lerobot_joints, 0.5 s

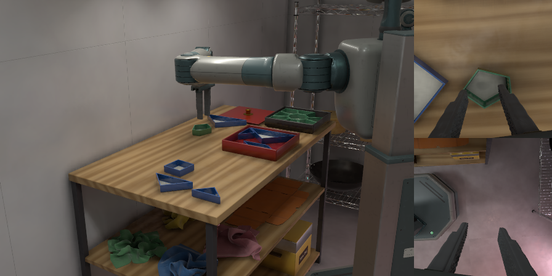R joints 126 65 -109 132 -70 90 32, 421 -319 228, 0 0 -100, 55 -84 0, 52. L joints 87 58 -87 84 -92 89 -106, 647 468 83, 0 0 -100, -75 67 0, 53. Torso joints 626. Base. Camera -1235 878 637, 92 -21 -33, -22 -97 -1
{"right_j1.pos": 125.6, "right_j2.pos": 64.7, "right_j3.pos": -108.9, "right_j4.pos": 132.5, "right_j5.pos": -70.2, "right_j6.pos": 89.9, "right_j7.pos": 32.1, "right_grip.pos": 41, "left_j1.pos": 86.6, "left_j2.pos": 57.8, "left_j3.pos": -87.3, "left_j4.pos": 83.6, "left_j5.pos": -91.9, "left_j6.pos": 89.4, "left_j7.pos": -106.0, "left_grip.pos": 41, "t1.pos": 625.6, "forward.pos": 0.0, "left.pos": 0.0, "turn_left.pos": 0.0}

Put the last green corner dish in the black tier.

{"right_j1.pos": 125.6, "right_j2.pos": 64.6, "right_j3.pos": -108.9, "right_j4.pos": 132.5, "right_j5.pos": -70.2, "right_j6.pos": 89.9, "right_j7.pos": 32.1, "right_grip.pos": 41, "left_j1.pos": 86.5, "left_j2.pos": 58.5, "left_j3.pos": -87.3, "left_j4.pos": 82.8, "left_j5.pos": -92.1, "left_j6.pos": 89.4, "left_j7.pos": -107.6, "left_grip.pos": 41, "t1.pos": 625.6, "forward.pos": 0.0, "left.pos": 0.0, "turn_left.pos": 0.0}
